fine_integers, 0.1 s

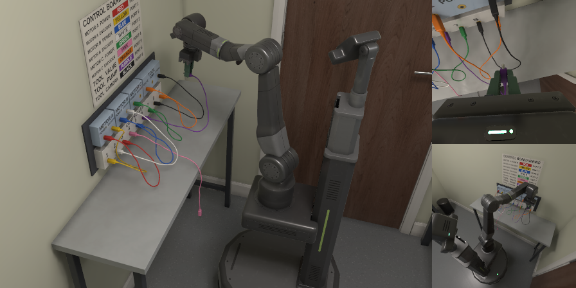R 509 -235 249, 14 -3 -99, -17 -99 1, 13. Base. Camera -84 1382 1177, 22 -77 -60, -96 -29 1
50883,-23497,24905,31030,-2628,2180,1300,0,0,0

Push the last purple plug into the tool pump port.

56168,-19881,24945,31310,-735,1513,0,8,0,-1
